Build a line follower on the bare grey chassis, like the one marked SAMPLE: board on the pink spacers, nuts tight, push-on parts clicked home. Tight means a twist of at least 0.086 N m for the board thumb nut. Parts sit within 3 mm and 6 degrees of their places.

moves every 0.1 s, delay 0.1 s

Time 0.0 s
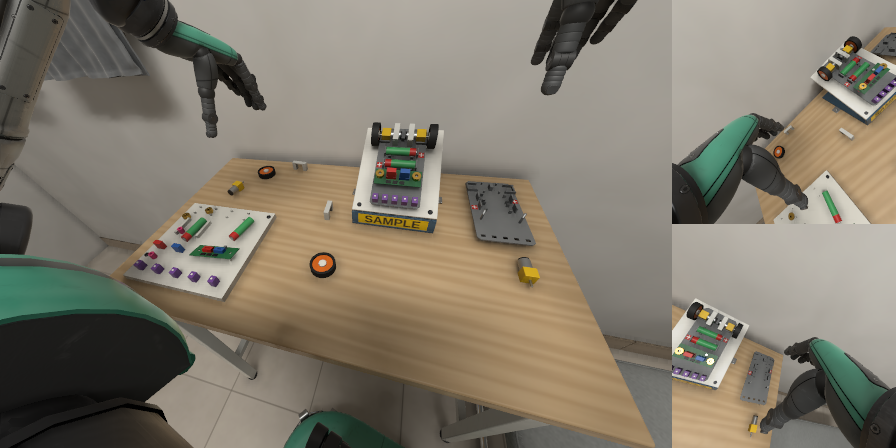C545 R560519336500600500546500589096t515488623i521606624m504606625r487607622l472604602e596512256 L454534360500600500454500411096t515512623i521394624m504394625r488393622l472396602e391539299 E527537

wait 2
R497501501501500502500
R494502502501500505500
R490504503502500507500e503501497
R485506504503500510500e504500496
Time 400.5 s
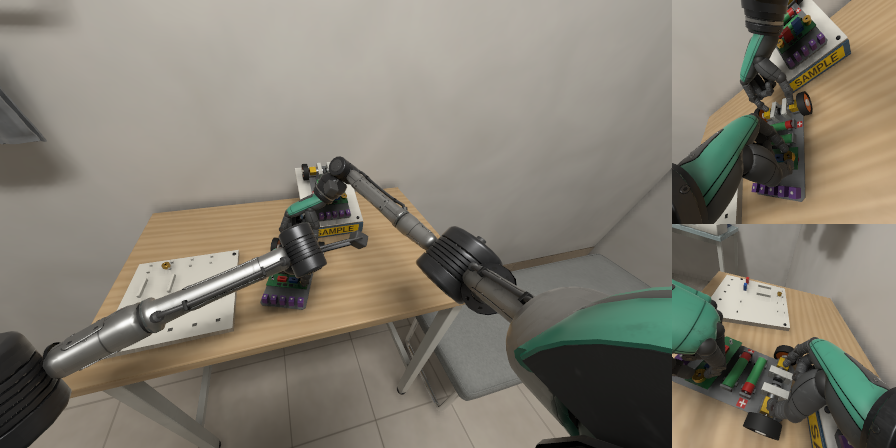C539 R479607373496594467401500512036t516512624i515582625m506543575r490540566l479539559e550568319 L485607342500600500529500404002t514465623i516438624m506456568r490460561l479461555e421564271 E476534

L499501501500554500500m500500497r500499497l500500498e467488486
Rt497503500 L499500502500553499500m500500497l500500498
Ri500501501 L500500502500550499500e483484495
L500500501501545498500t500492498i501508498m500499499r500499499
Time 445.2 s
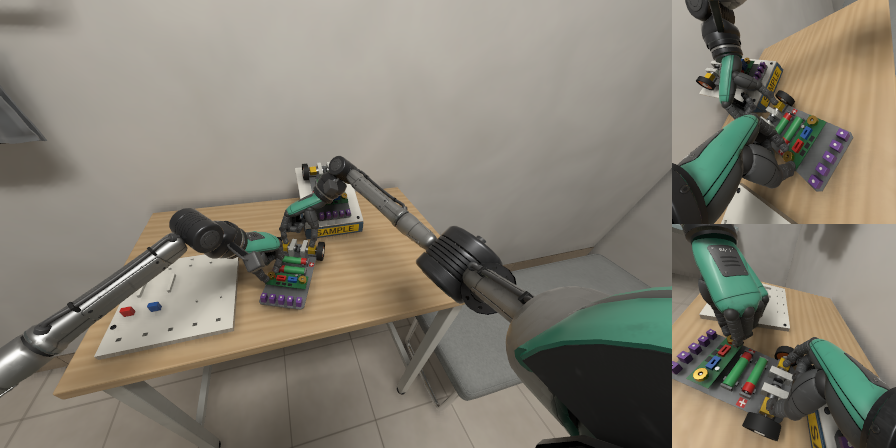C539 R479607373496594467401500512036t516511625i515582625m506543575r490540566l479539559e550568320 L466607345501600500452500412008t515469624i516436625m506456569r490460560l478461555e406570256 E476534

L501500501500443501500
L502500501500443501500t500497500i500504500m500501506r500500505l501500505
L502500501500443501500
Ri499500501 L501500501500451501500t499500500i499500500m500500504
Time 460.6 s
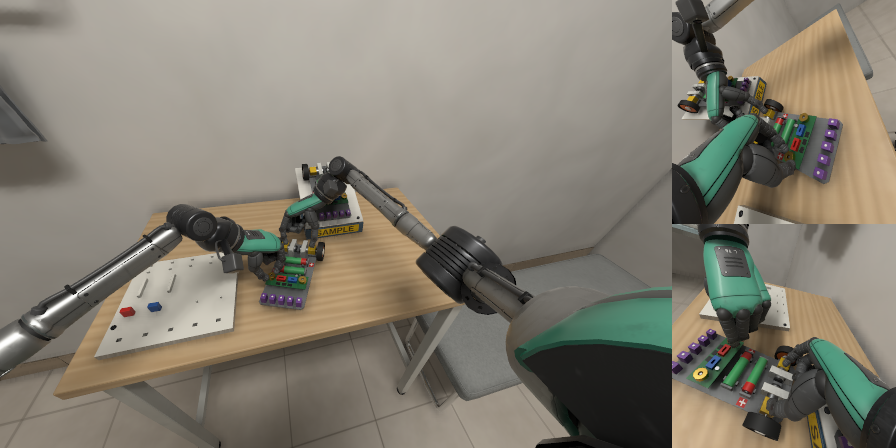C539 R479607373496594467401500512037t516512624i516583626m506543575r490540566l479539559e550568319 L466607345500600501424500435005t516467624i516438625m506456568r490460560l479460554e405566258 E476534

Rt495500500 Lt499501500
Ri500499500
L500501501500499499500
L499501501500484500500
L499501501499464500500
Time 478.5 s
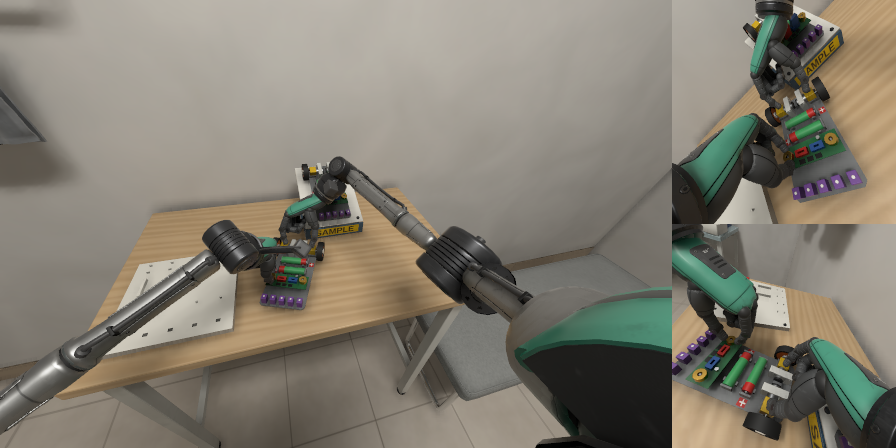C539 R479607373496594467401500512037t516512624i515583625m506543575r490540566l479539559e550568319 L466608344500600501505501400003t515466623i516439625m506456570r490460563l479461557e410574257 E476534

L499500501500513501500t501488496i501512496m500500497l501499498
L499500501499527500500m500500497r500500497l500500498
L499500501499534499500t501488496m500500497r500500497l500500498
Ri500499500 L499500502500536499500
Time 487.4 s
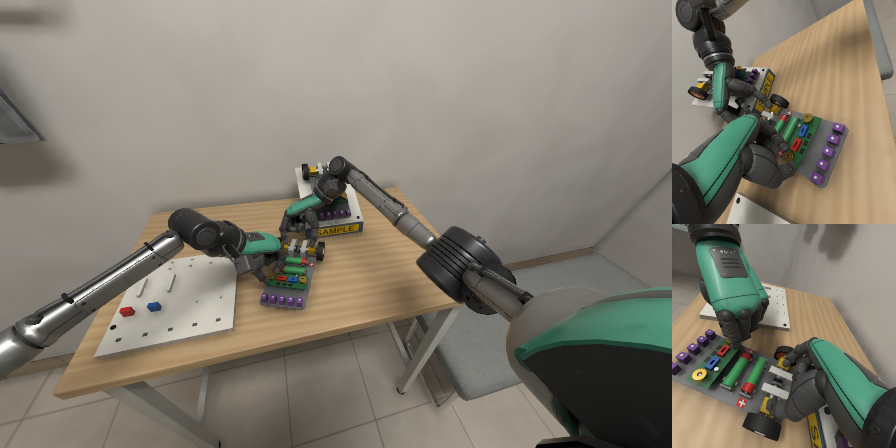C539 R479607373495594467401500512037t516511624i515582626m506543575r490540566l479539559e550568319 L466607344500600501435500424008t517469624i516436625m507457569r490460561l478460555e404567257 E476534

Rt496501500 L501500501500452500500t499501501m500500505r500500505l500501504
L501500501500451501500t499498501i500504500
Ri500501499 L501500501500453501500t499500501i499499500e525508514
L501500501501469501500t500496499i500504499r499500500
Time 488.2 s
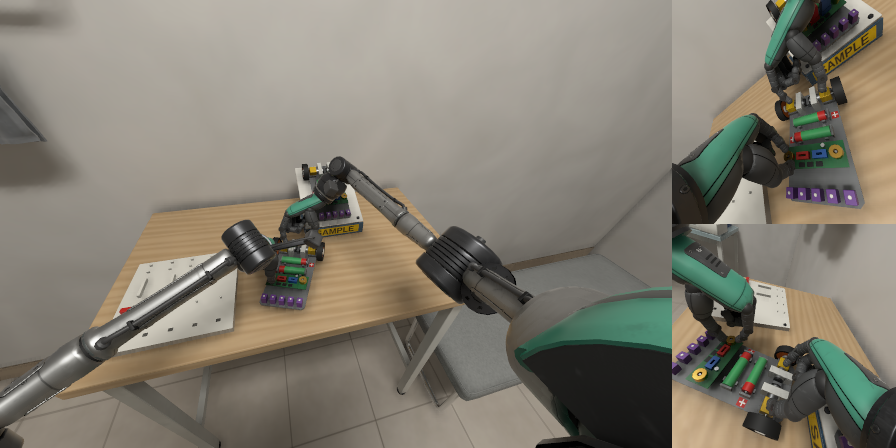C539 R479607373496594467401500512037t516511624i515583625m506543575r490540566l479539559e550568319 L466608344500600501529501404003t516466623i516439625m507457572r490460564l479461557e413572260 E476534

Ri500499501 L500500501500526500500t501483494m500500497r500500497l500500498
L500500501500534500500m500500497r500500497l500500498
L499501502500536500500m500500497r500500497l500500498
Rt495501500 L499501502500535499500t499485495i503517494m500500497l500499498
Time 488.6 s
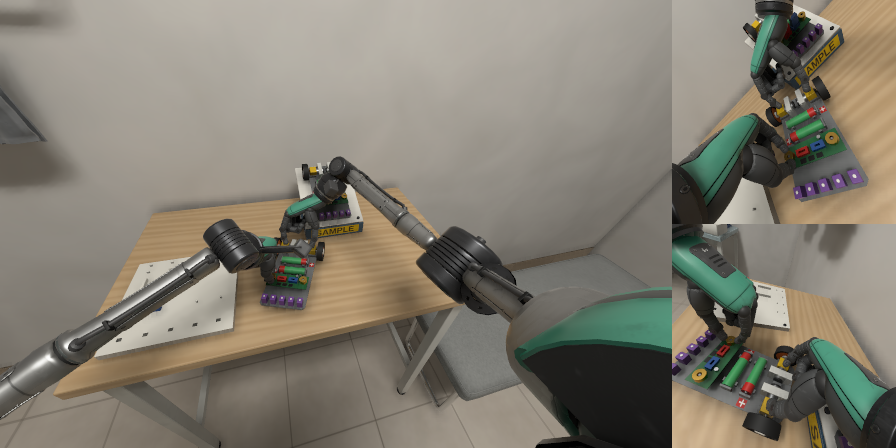C539 R479607373495594467401499512037t516511624i515582626m506543575r490540566l479539559e550568319 L466608344499600500498500400003t517466624i515439625m507456568r490460560l479460555e408571258 E476534

L500501501500535499500t499483494i503518493m500500497r500499497l500499498
L499501501500535499500m500500497l500499498
Ri500500499 L499501502500534499500t498487496i503515495
L500501502500523499500t498495499i501506499m500500501r500500501l500500501e499493505
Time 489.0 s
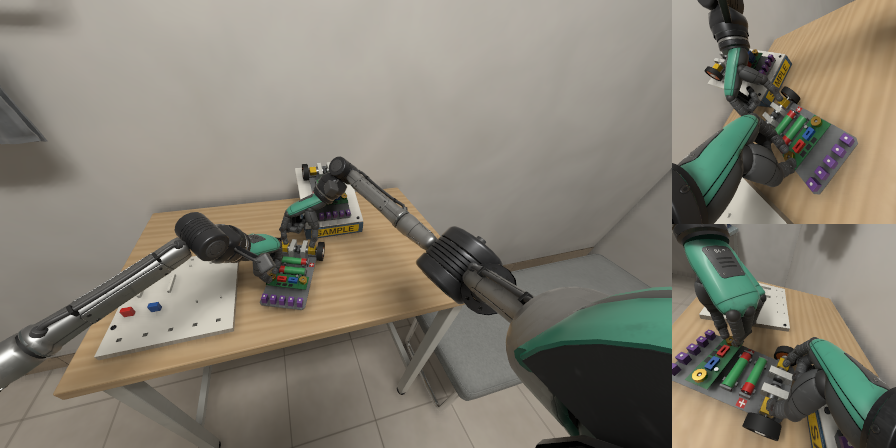C539 R479607373495594467401499512037t516511624i515582626m506543575r490540566l479539559e550568319 L466608345500600500449500414002t519465623i516439625m507456564r490459557l478459552e403567256 E476534

L500501501500510500500t497501500i500499500
Lt496502500r500501501
Lt497502500i500499500
Lt498502500i500499500
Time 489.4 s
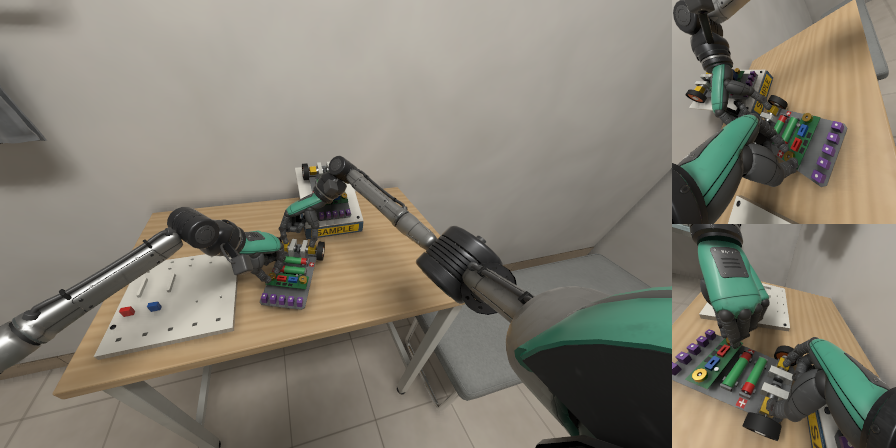C539 R479607373496594467401500512036t516511624i515582625m506543575r490540566l479539559e550568319 L466607344500600501432500426005t520467624i515437625m507456565r491459558l478459553e403565258 E476534

L500501501
L500499501i500500499
L498489500
L493477499
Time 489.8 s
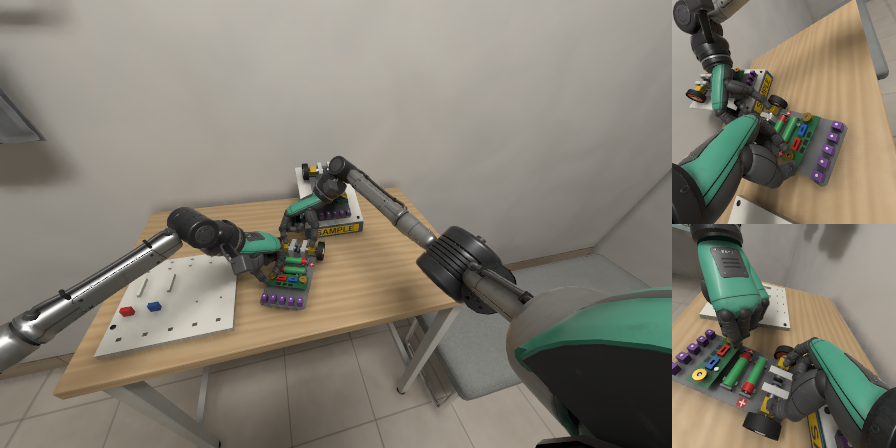C539 R479607373496594467401500512036t516511624i515582625m506543575r490540566l479539559e550568319 L466607344500600501432500426007t519468624i515436625m507456565r491460558l478459553e403565257 E476534

L483474496499495500500t499501500m500500502r500500501l500501501
L474480493499488500500t498502500i500499500m500500505r500500502l501502503
L464489490500484500500t498503501i500499501m499500505r499499505
L457496488500482499500t498502501i500499501m499500505l501501503
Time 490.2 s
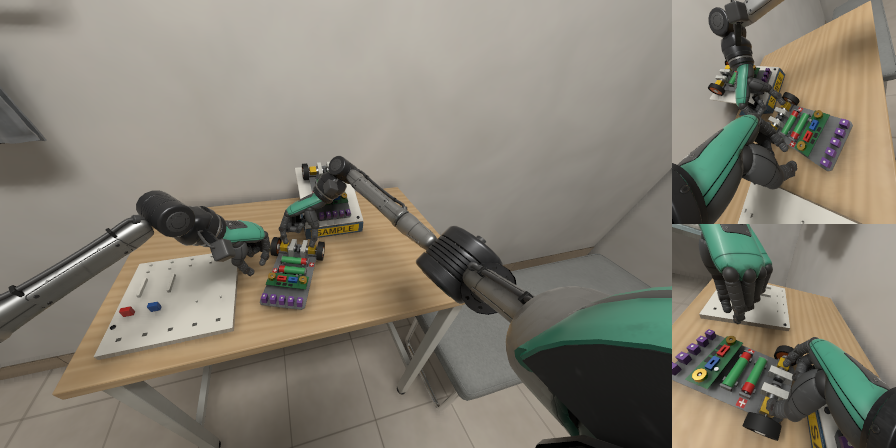C539 R479607373496594467401500512036t516511624i515582625m506543575r490540566l479539559e550568319 L458597342500600501441500419008t517470624i515436625m507457569r491460560l479461555e398562255 E476534

L454500486499482499500m499501503r500501503
L453500486499482500500t499501500m500500502r500500502l500500502
L453501486500482501500m500500502r500500502e482493470
L454501487500482500500r500500502l500500502e483491470
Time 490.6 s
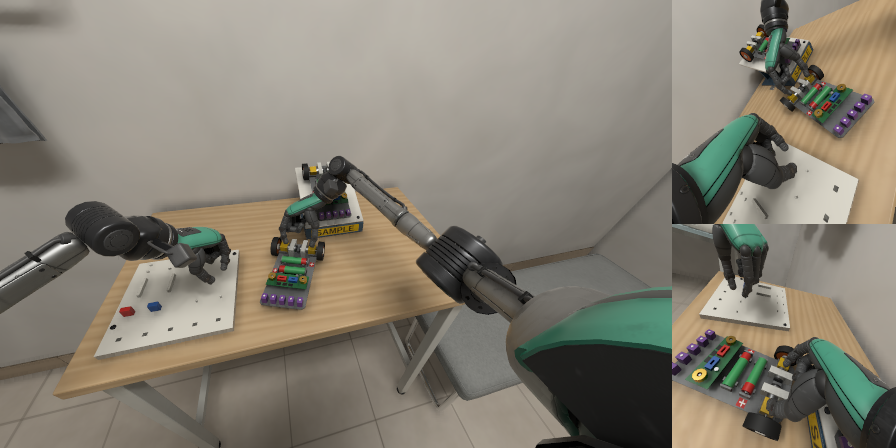C539 R479607373496594467401500512037t516511624i515582625m506543575r490540566l479539559e550568319 L438597336501600501464501407011t516472625i515435626m506457572r490460564l479461558e389561242 E476534

L454501486499482500500t499500500r500500502
L454501486499481500500
Ri500500501 L454500486500481500500
L453500487500482500500
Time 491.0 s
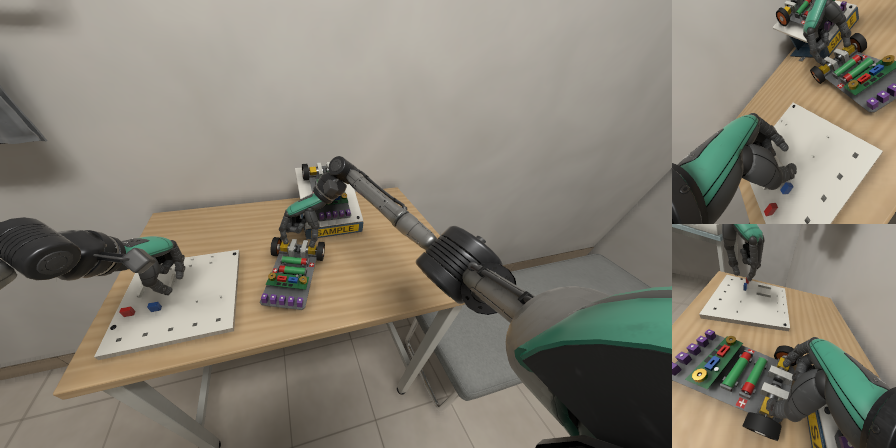C539 R479607373496594467401500512037t516511624i515582625m506543575r490540566l479539559e550568319 L419597330501600501491501400011t515472625i515435626m506457574r490460566l479461559e383558229 E476534

L453503486499482500500
L454505487499482501500
L465512490499486501500
L477516494500491500500
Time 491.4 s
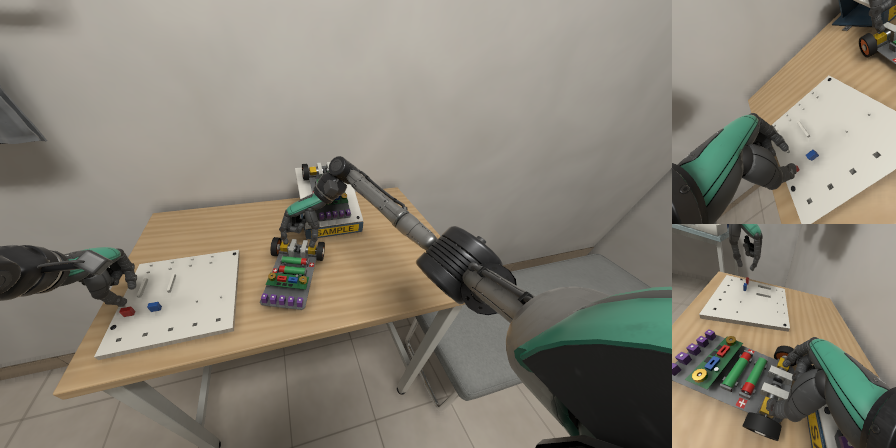C539 R479607373495594467401499512036t516511624i515582626m506543575r490540566l479539559e550568319 L400598324500600501517501401011t515472625i515435626m506457574r490460566l479461559e380555219 E476534

L490514498500495500500
L496506500
Ri500501499
L500500501
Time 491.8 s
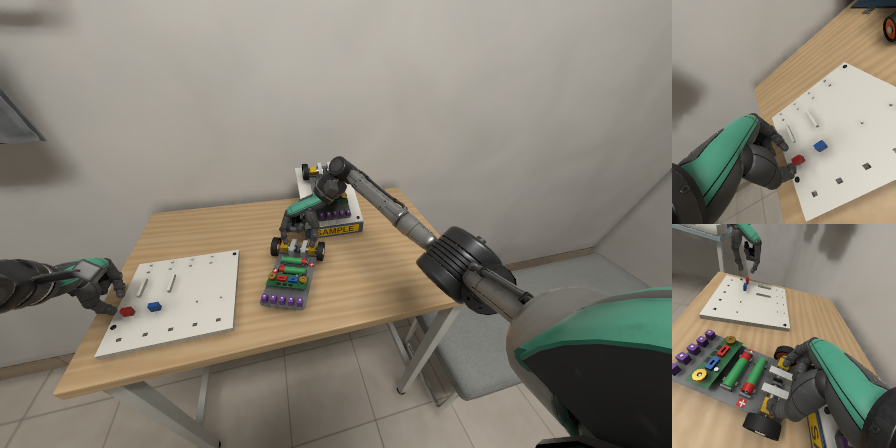C539 R479607373495594467401499512037t516511624i515582626m506543575r490540566l479539559e550568319 L396603322500600501523501403011t515472625i515435626m506457574r490460566l479461559e379555216 E476534

hold
hold
L501510503
Ri500500501 L501519504499501501500
Rt495500500 L501521503
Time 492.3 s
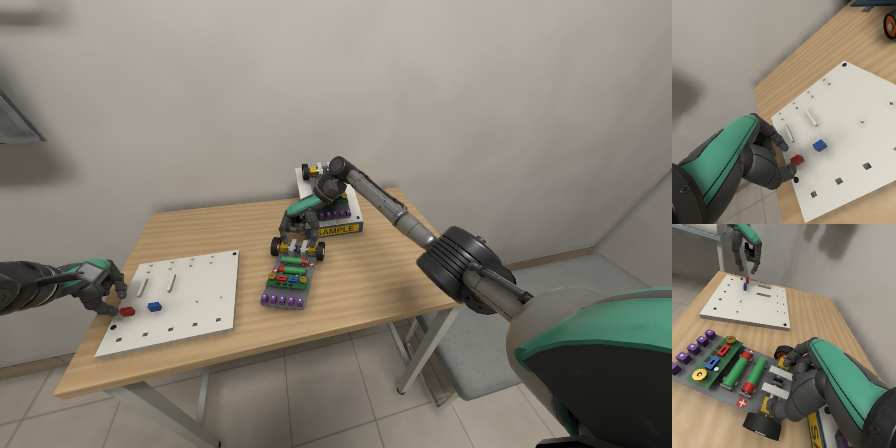C539 R479607373496594467401500512037t516511624i515583625m506543575r490540566l479539559e550568320 L396605323500600501523501403011t515472625i515435626m506457574r490460566l479461559e380556216 E476534

L500517502
L500511501
hold
hold
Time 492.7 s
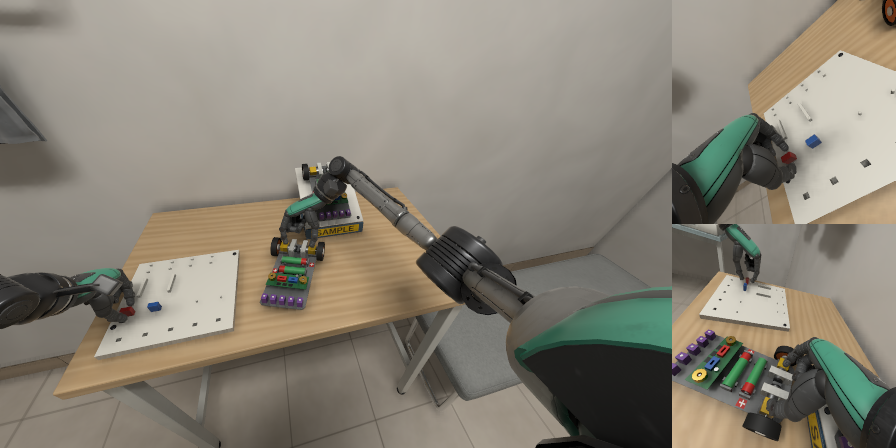C539 R479607373495594467401499512037t516511624i515582626m506543575r490540566l479539559e550568319 L396611323499600500522500403011t515472625i515435626m506457574r490460566l479461559e381558217 E476534

Lt500497500i500503500
Lt500494500i500505500
Li500505500
Ri500500499 Lt500495500i500506500
Lt500495500i501506500
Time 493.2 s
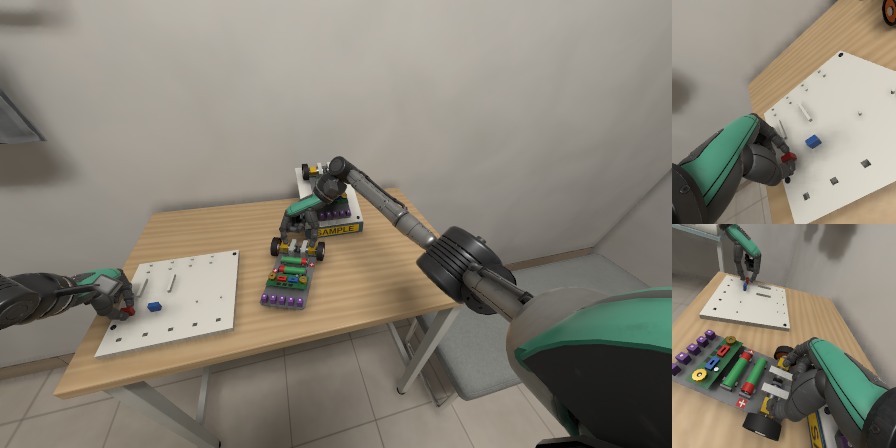C539 R479607373495594467401499512037t516511624i515582626m506543575r490540566l479539559e550568319 L396611323499600500522501403003t515467625i516440626m506457574r490460566l479461559e381558217 E476534

Rt495501500 Lt500495500i501506500
Lt500498499i500502499
Ri500500501 Lt501490496i502511496m500500499r500500499l500499499
Lt502480492i503520491m500500497r500500497l501499498
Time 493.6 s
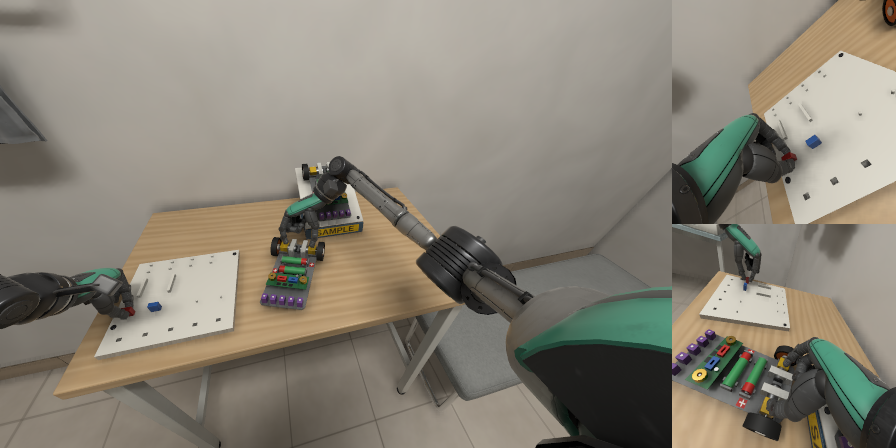C539 R479607373496594467401500512037t516511624i515582625m506543575r490540566l479539559e550568319 L396611323499600500522501403000t515465625i516443626m506457574r490460566l479461559e381558217 E476534

Lt503474489i505525488l501500497
Lm500500497r500500497l501500497
Lm500500497r500500497
Lm500500497r500500497l500500498
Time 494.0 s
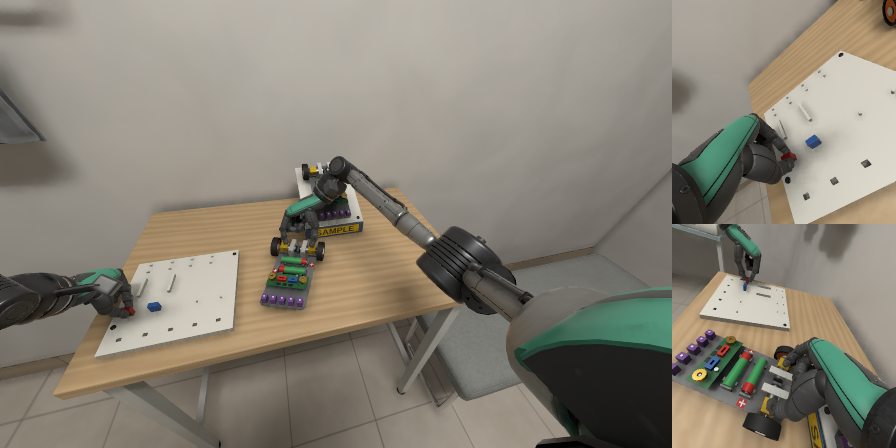C539 R479607373495594467401500512037t516511624i515582626m506543575r490540566l479539559e550568319 L396611323499600500522501403000t515463624i516444625m506457571r490460563l479461556e381558217 E476534

Lm500500497r500500497l500500498
hold
L500498501m500500497r500499497l500499498
L500487501
Ri500501500 L503475502e496488501
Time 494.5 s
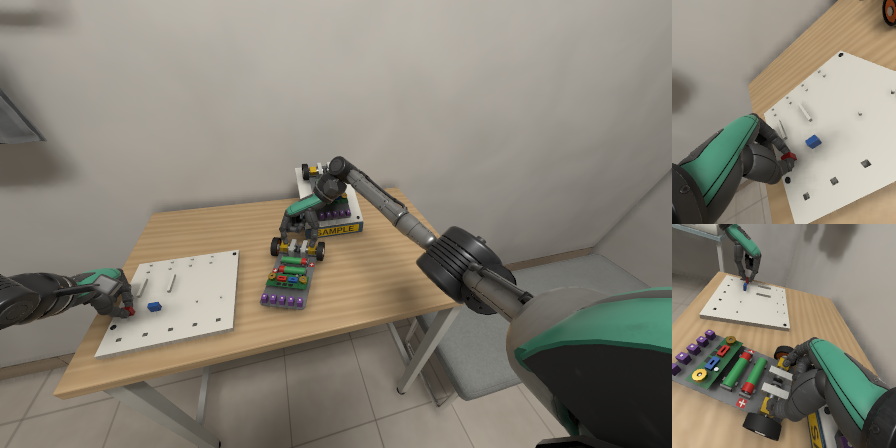C539 R479607373495594467401499512037t516511624i515582626m506543575r490540566l479539559e550568319 L396611323499600500522501403000t515463624i516444625m506456567r490460559l479460553e381558217 E476534

Rt496501500i500501499 L515468505500502500500m500499498r500499498l500499499e498491508
L529468509500503500500e501497515
L542479513500504499500e504504522
L548491515500505499500m500499498r499499499l500499499
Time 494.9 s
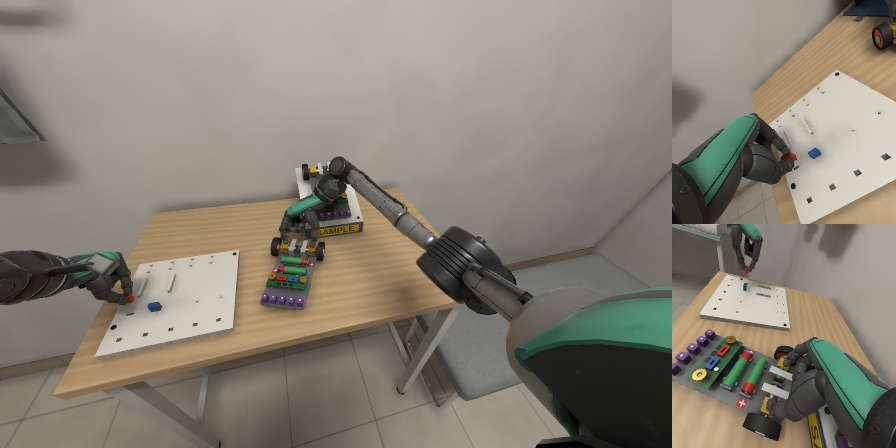C539 R479607373496594467401500512037t516511624i515583625m506543575r490540566l479539559e550568320 L402599325499600501520501402000t515463624i516444625m506456564r490459557l478459552e380555220 E476534

Ri500500501 L551499515500506500500
L551499516501506500500
L551500515501506500500
Ri500499500 L551500515500505500500
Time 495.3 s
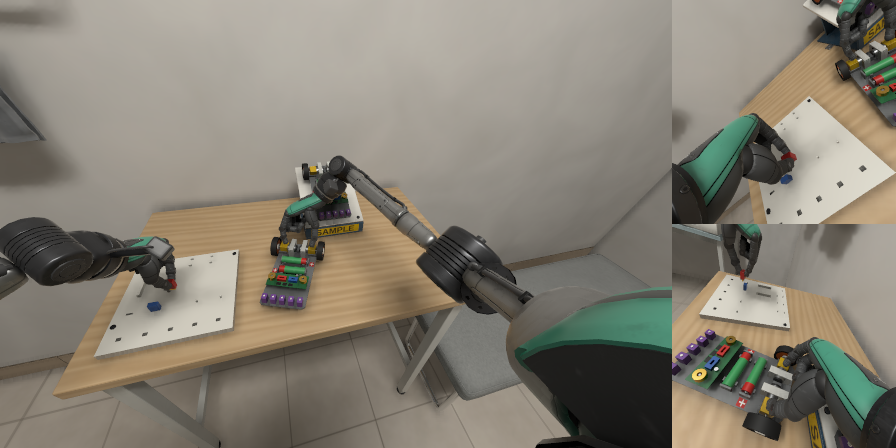C539 R479607373496594467401500512037t516511624i515583625m506543575r490540566l479539559e550568319 L423596330500600502512502401000t515463624i516444625m506454562r490458556l478458551e384559231 E476534

L551500515500505500500e519506533
L551500515501506500500
L551499515501506500500
L552500514501505500500
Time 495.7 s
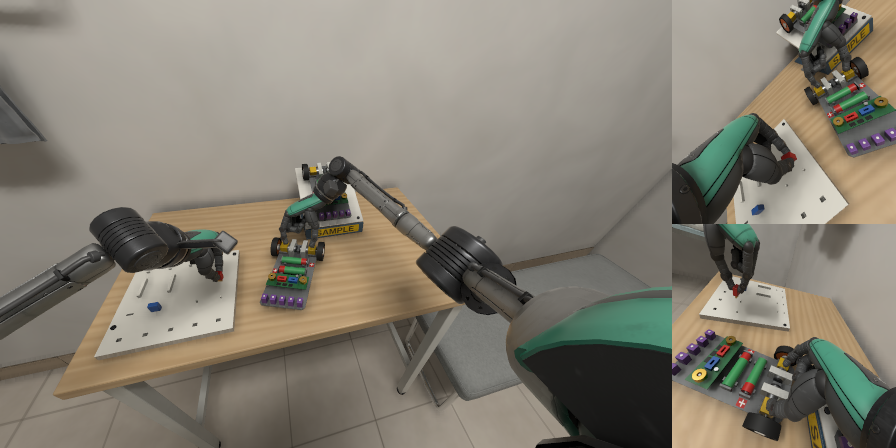C539 R479607373496594467401500512037t516511624i515583625m506543575r490540566l479539559e550568319 L444596336500600503504503400000t515463624i516444625m506454562r490458556l478458551e392563245 E476534

L551501515501505500500
L548504515501505499500e527502528
L537511511500504499500
L524516507500503500500
